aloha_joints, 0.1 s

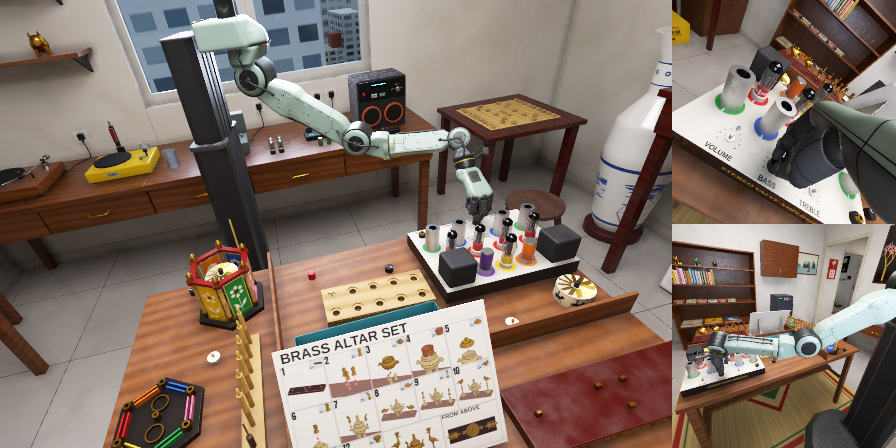R joints 15 50 44 -34 -78 67, 774 -287 97, 1 -1 -100, 17 -99 2, 0, tips 19 46 148, 30 63 149, 8 65 148, -13 49 80. Torso joints 597. Base. Camera 312 -1303 818, -2 83 -56, 99 -5 -10
[0.265, 0.871, 0.775, -0.591, -1.367, 1.176, 0.00, 0.019, 0.046, 0.148, 0.030, 0.063, 0.149, 0.008, 0.065, 0.148, -0.013, 0.049, 0.080, 0.597, 0.000, 0.000, 0.000]

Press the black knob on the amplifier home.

[0.267, 0.865, 0.808, -0.578, -1.401, 1.150, 0.09, 0.020, 0.045, 0.149, 0.033, 0.076, 0.153, 0.009, 0.074, 0.153, -0.013, 0.048, 0.080, 0.597, 0.000, 0.000, 0.000]
